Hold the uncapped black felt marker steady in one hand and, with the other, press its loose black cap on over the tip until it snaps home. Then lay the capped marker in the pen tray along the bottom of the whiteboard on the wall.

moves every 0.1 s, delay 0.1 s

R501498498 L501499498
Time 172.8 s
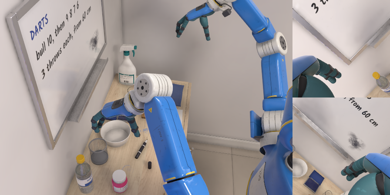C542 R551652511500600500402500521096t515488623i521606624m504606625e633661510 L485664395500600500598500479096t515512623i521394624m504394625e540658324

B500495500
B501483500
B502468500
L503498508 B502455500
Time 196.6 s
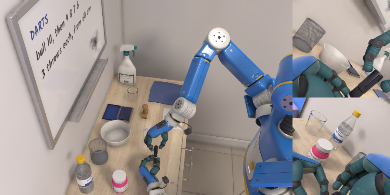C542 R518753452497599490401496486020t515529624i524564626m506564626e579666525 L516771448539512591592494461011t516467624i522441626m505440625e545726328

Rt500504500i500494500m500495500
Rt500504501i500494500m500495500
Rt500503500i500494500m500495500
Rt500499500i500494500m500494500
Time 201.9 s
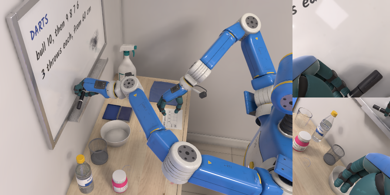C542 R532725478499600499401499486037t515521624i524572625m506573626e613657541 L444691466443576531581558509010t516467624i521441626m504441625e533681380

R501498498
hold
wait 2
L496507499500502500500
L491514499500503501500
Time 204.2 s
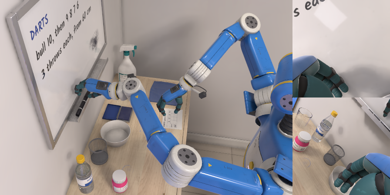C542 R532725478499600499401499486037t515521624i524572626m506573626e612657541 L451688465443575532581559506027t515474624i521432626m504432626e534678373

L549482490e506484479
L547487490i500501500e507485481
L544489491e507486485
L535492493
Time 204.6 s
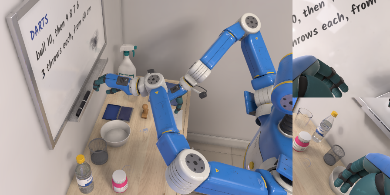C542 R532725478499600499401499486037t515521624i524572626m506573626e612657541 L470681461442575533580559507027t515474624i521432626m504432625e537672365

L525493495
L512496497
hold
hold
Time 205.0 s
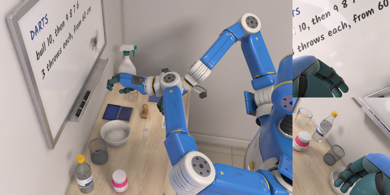C542 R532725478499600499401499486037t515521624i524572626m506573626e612657541 L478679460442575533581559507027t515474624i521433626m504432625e538670363

hold
hold
hold
L502498499
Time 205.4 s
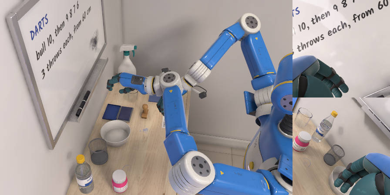C542 R532725478499600499401499486037t515521624i524572625m506573626e612657541 L478680460443575532581559506027t515474624i521433626m504432625e538670363

hold
hold
hold
hold
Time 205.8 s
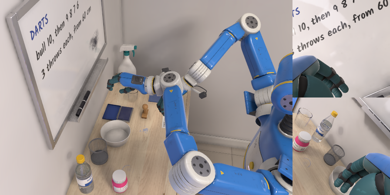C542 R532725478499600499401499486037t515521624i524572626m506573626e612657541 L479679460443575532581559506027t515474624i521433626m504432625e538670363

hold
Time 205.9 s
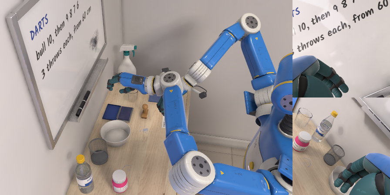C542 R532725478499600499401499486037t515521624i524572626m506573626e612657541 L479679460443575532581559506027t515474624i521433626m504432625e538670363

L501499499
done
